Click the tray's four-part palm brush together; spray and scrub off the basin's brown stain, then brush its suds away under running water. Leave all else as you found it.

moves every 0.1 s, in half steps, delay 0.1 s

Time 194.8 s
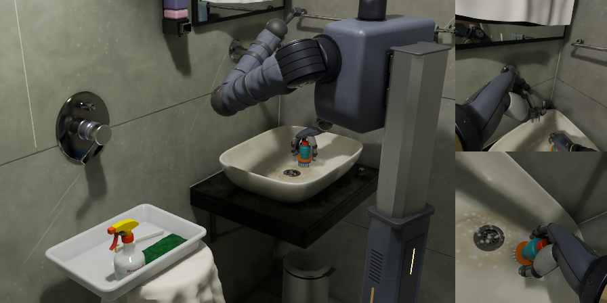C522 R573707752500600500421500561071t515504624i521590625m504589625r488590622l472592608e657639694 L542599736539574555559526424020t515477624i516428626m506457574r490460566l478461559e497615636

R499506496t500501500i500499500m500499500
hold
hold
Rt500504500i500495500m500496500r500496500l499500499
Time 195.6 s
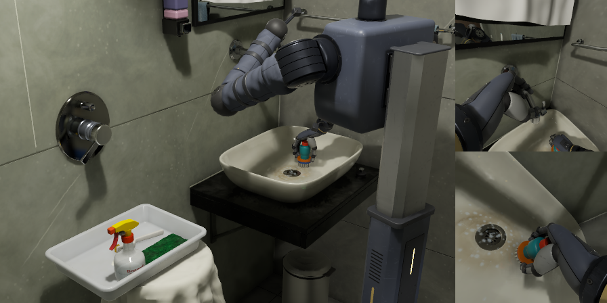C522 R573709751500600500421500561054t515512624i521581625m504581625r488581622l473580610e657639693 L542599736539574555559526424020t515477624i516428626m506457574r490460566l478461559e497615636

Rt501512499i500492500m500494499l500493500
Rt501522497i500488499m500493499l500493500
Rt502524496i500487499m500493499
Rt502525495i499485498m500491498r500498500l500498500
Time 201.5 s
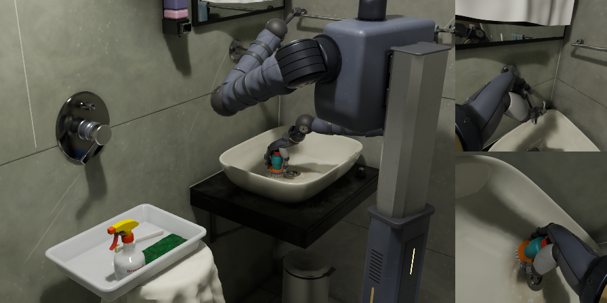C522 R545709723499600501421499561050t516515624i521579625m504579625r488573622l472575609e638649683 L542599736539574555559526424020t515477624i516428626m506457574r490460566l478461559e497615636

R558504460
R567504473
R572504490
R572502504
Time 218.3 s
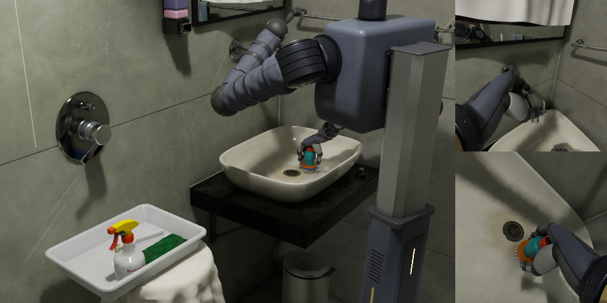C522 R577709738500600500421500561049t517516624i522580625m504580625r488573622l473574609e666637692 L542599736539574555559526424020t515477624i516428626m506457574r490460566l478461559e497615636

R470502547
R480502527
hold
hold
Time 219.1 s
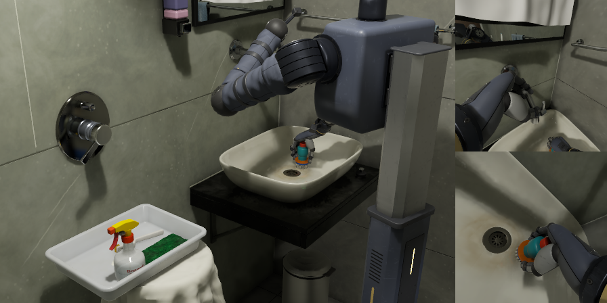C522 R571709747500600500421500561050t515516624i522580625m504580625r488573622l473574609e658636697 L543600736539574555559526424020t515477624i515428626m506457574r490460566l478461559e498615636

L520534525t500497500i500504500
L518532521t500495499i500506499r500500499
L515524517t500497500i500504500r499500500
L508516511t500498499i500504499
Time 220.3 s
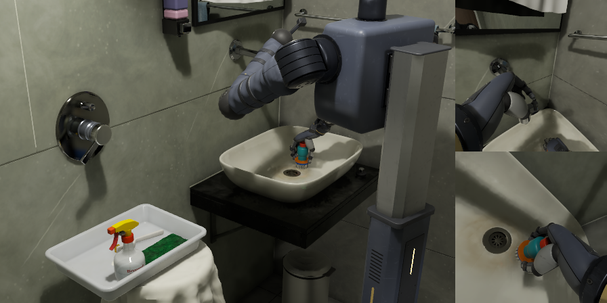C522 R571709747500600500421500561050t515516624i522580625m504580625r488573622l473574609e657636697 L547608742539574555559526423000t516463622i516444623m506457570r490460562l479461556e503619638

Lm500500497r500499497l500500498
Lt500489496m500500497l500499498
Li502513495m500500497r500499498
hold
L503502500501500502500t500489497m500499498r500499499l500499499
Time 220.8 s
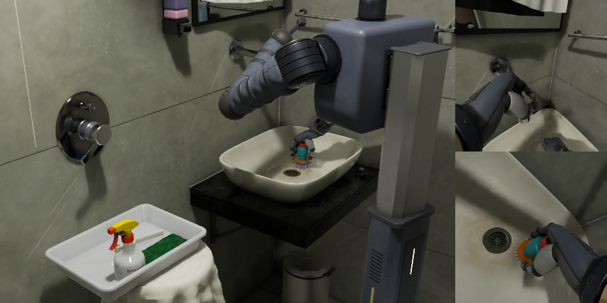C522 R571709747500600500421500561049t515516624i522580625m504580625r488573622l473574609e657636697 L548608742539574555559526423000t516463622i516444624m506456565r490459558l479460552e503619638

L504504499504500505500
L510504497507500510500
L515504494512502516500m500499499r499499499l500499499
L520506490514502519500i503515494e497508492
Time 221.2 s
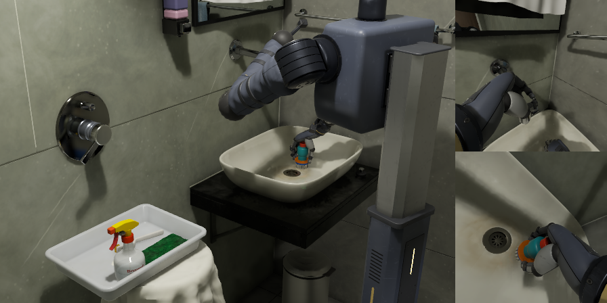C522 R571709747500600500421500561049t515516624i522580625m504580625r488573622l473574609e657636697 L548608742536574557558530424000t516462622i516443624m507455563r490459557l478459552e503619638

L522508489515500521500
L521510487515500521500
L520512490515502521500
L517514493513502518500
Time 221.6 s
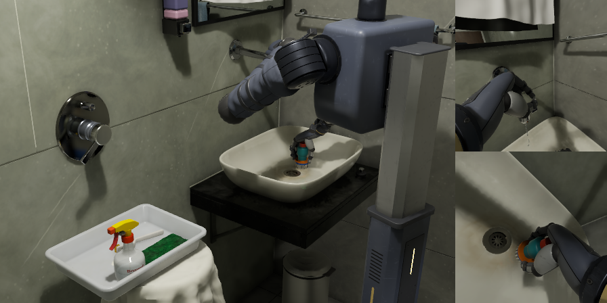C522 R571709747500600500421500561049t515516624i522580625m504580625r488573622l473574609e657637697 L550609740525571565552547429000t516461622i517443624m507455563r490458556l478458551e503622636

L514514495509502513500
L510512497507500510500
hold
L506508501
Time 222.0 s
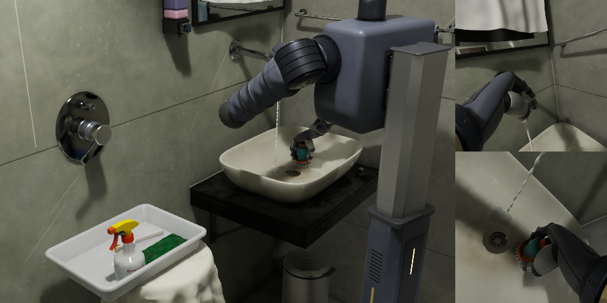C522 R571709747500600500421500561049t515516624i522580625m504580625r488573622l473574609e657637697 L552610739519568571547557433000t515462622i517443624m507455563r490458556l478458551e503624634

L506506501500502503500
hold
L504506502
hold
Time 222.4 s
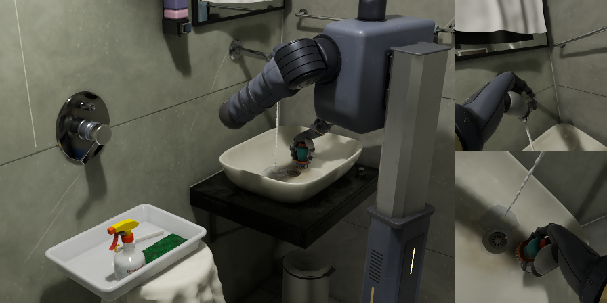C522 R571709747500600500421500561049t515516624i522580625m504580625r488573622l473574609e657637697 L552610739517567572545559434000t515462623i517443624m507455563r490458556l478458551e503624634

L504506502499500498500
hold
Lt503490496r500499500
R500504503
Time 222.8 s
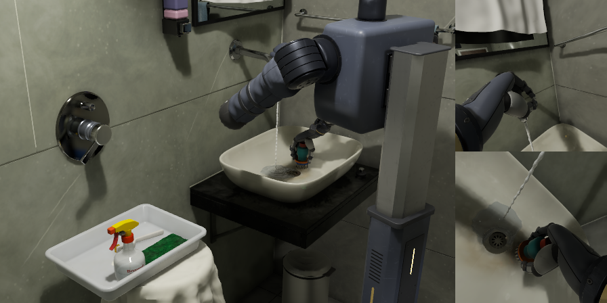C522 R571709747500600500421500561049t515516624i522580625m504580625r488573622l473574609e657637697 L552610739517567572546559434000t515462623i517443624m507455563r490458556l478458551e504625633

R481504511
R460504519
R443504517
R434504508
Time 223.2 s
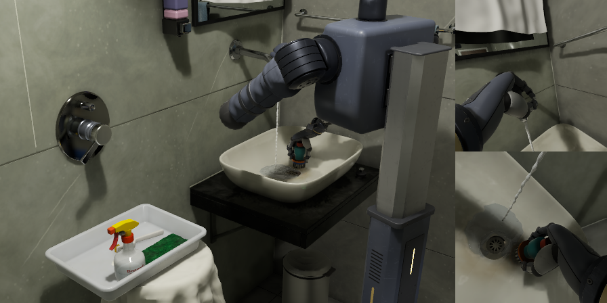C522 R567709749500600500421500561050t515516624i522580625m504580625r488573622l473574609e653637698 L552610739517567572546559434000t516462622i517443624m507455563r490457556l478458551e504625633

R433504492
R435504478
R440504465
R447504454
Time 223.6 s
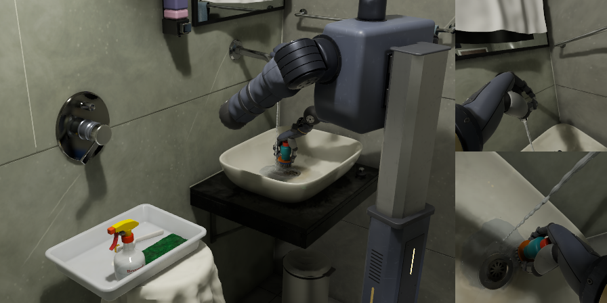C522 R553709748500600500421500561049t515516624i522580625m504580625r488573622l473574609e640640698 L552610739517567572546559434000t516462622i517443624m507455563r490457556l478458551e504625633

R457504445
R467504438
R481504433t503534491i499479496m500487498r500498500l500498500
R495504429
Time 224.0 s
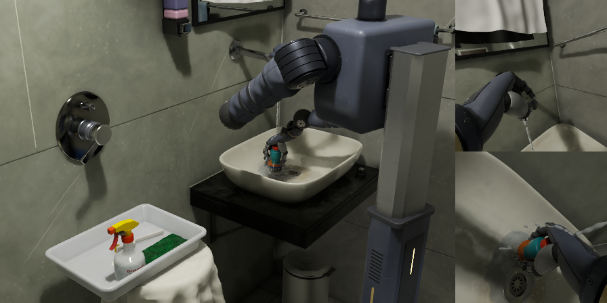C522 R543709737500600500421500561049t515516624i522580625m504580625r488573622l473574609e635644693 L552610739517567572546559434000t516462622i517443624m507455563r490457556l478458551e504625633

R511504430e529516472
R525504432
R539504442
R551504451
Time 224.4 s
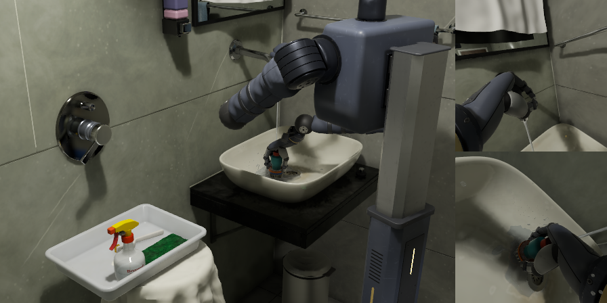C522 R543709724500600501421500561049t515516624i522580625m503580625r488571622l473573609e640647686 L552610739517567572546559434000t516462622i517443624m507455563r490457556l478458551e504625633

R563504464i499478496r500495499
R571504478
R574504496
R571504510
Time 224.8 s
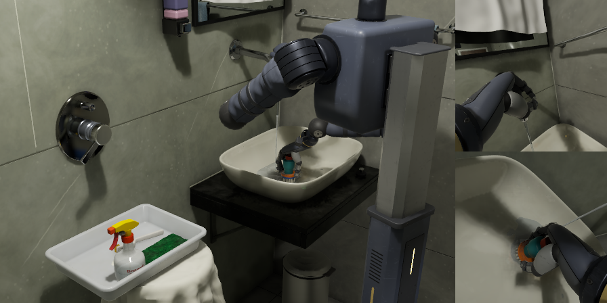C522 R556709715500600501421500561049t516516624i522580625m503580626r487570621l473573609e653647682 L552610739517567572546559434000t516462622i517443624m507455563r490457556l478458551e504625633

R569504524m501487497r500499500
R563504536
R555504549
R547504557
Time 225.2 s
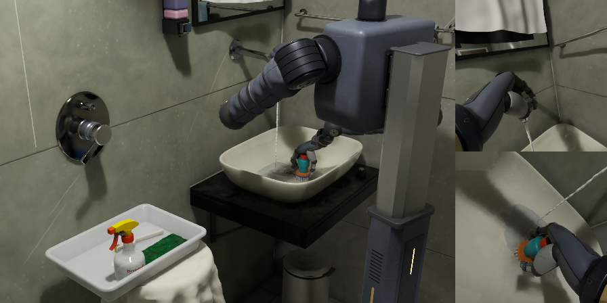C522 R570709719500600501421500561049t516516624i522580625m503580625r487570622l473573609e665642683 L552610739517567572546559434000t516462622i517443624m507455563r490457556l478458551e504625633

R534504564
R523502570 Lt503489496i501514495
R509504573
R493504572
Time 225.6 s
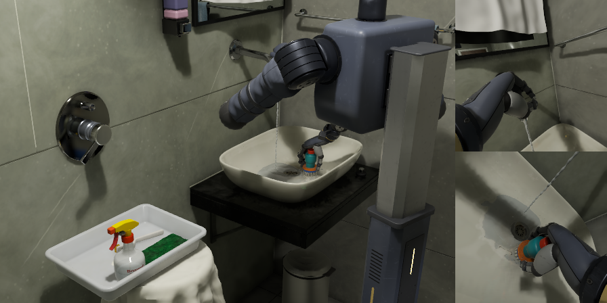C522 R577709730500600500421500561049t516516624i522580625m503580625r487570622l473573609e668637690 L552610739517567572546559434000t516462622i517443624m507455563r490457556l478458551e504625633

R477504566e458490538
R465504560
R451504548
R441504535
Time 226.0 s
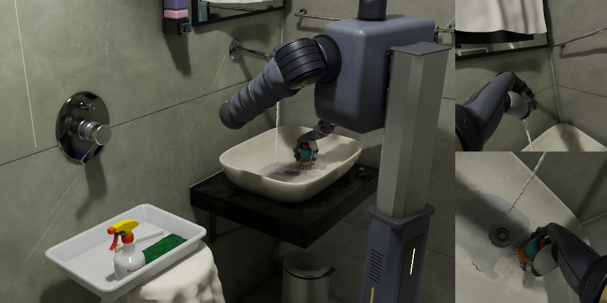C522 R573709746500600500421500561049t516516624i522580625m503579625r487570622l473573609e660635698 L552610739517567572546559434000t516462622i516443624m507455562r490457556l478458551e504624633

R435504520
R430504506
R430504489
R435504475
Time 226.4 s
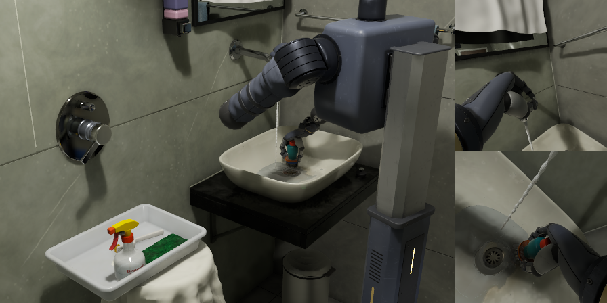C522 R559709751500600500421500561049t516516624i522580625m503579625r487570622l473573609e646637700 L552610739517567572546559434000t516462622i516443624m507455562r490457556l478458551e504624633

R441504464
R447504452
R458504442
R470504435
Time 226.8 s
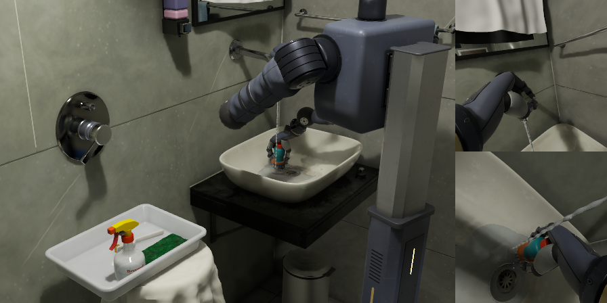C522 R546709743500600500421500561049t516516624i522580625m503579625r487570622l473573609e637640697 L552610739517567572546559434000t516462622i516444624m507455562r490457556l478458551e504624633

R485504432
R495504429
R511506430
R526506434
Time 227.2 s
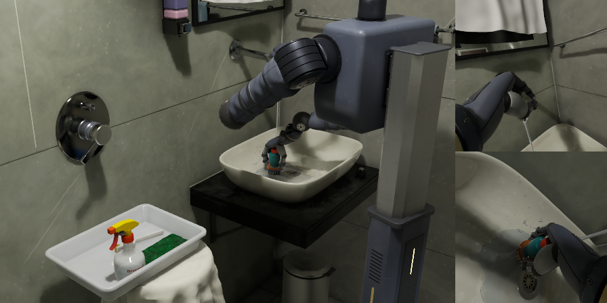C522 R542709729500600501421500561049t516516624i522580625m503580625r487570622l473573609e637645691 L552610739517567572546559434000t516462622i516443624m507455562r490457556l478458551e504624633

R543504444e552508477
R555504453e561502482
R562504467
R569504479
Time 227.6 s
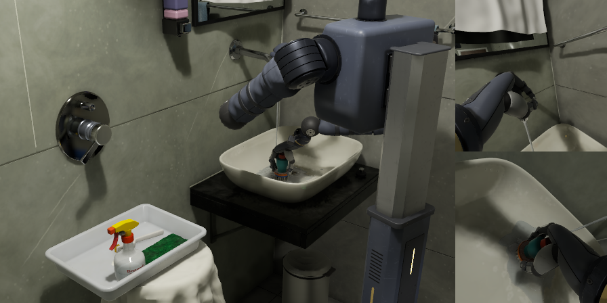C522 R548709718500600501421500561049t516516624i522580625m503580625r487570622l473573609e647647686 L552610739517567572546559434000t516462622i516443624m507455562r490457556l478458551e504625633

R572504497
R573504511
R567504528
R561504540
